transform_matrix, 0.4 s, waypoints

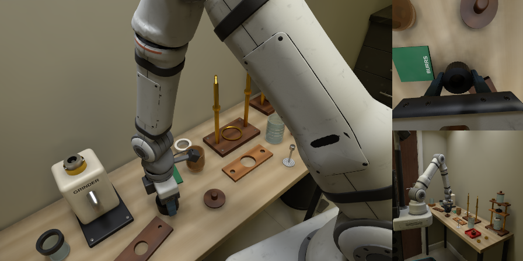R 398 236 21, 0 0 -100, -100 -6 0, 58. Camera -11 274 608, 72 -24 -65, -37 -92 -7
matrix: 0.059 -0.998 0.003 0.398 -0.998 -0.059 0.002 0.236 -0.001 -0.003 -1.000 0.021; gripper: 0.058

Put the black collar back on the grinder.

matrix: 0.224 -0.975 0.007 0.399 -0.975 -0.224 0.007 0.237 -0.006 -0.009 -1.000 0.054; gripper: 0.049
